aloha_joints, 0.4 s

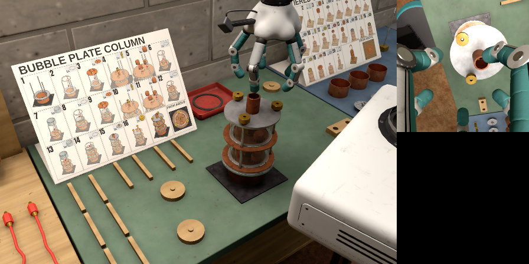R joints 15 -4 139 0 45 68, 376 -80 305, 0 0 -100, 12 -99 0, 88, tips 0 -52 147, 49 -16 147, 30 42 147, -31 42 147, -49 -16 147. Torso joints 813. Base. Camera 38 544 679, 51 -62 -60, -77 -64 0
[0.254, -0.074, 2.431, 0.004, 0.785, 1.191, 0.56, 0.000, -0.052, 0.147, 0.049, -0.016, 0.147, 0.030, 0.042, 0.147, -0.031, 0.042, 0.147, -0.049, -0.016, 0.147, 0.813, 0.000, 0.000, 0.000]

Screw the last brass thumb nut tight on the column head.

[0.358, -0.100, 2.442, -0.007, 0.803, 0.352, 0.78, 0.000, -0.071, 0.147, 0.068, -0.022, 0.147, 0.041, 0.057, 0.147, -0.042, 0.058, 0.147, -0.068, -0.022, 0.147, 0.813, 0.000, 0.000, 0.000]
